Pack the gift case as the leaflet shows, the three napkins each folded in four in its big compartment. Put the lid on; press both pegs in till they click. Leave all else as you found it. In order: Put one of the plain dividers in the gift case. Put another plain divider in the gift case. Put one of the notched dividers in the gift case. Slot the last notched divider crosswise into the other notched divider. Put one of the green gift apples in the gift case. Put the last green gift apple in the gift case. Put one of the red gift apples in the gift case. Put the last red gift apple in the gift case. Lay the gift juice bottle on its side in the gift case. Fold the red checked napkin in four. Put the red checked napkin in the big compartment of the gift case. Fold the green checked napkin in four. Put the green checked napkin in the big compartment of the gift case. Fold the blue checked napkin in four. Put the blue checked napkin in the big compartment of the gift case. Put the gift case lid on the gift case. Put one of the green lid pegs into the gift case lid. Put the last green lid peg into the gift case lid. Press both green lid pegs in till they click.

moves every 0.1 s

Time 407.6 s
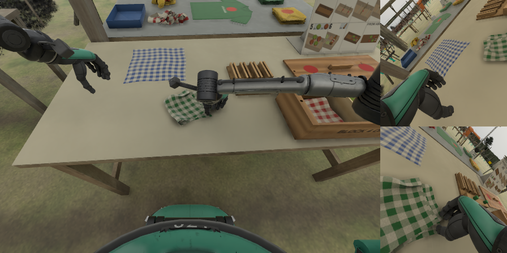C557 R520611342505600497538501592021t515529625i521565626m504564625r487564622l472566609e587542294 L423581348500600500469500405056t515489625i521417626m504418626r488417622l472415609e375538251 E500549

R508496498t500499499i500500499m500502500r500503500l500502500
R508495498501499501500
R507493498501498501500t500497500i500502500m500503501r500503500l500503500
R507490498501497502500t500498500m500502500
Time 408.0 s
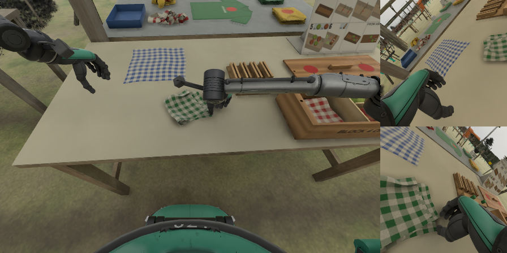C557 R523609342504600498537500593023t515528624i521566625m504566625r487567622l472568609e590541293 L423581349500600500469500405056t515489625i521417626m504418626r488417622l472415609e375538251 E500549

R506489498501495502500t500497500i500503500m500503500r500503500l500503500
R505488498501494502500
R502488499500492502500t500497500i500503500m500503500r500503500l500503500
R499489499500489502500
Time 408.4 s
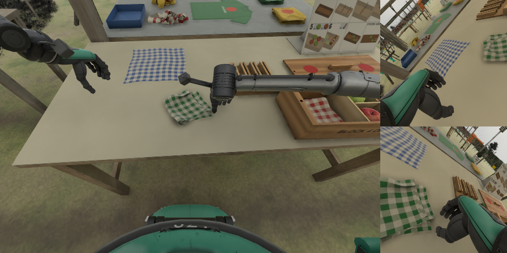C556 R524604341501600500529500596030t515525624i521569625m504569625r487570622l472572609e596539290 L423581349500600500469500405056t515489625i521417626m504418626r488417622l472415609e375538251 E500549

R495490499500485501500t500497500i500503500m500503500r500502500l500503500e510491494
R492491499500482500500
R490491500500481500500t500497500i500503500m500502500r500502500l500502500
R489492500500481500500
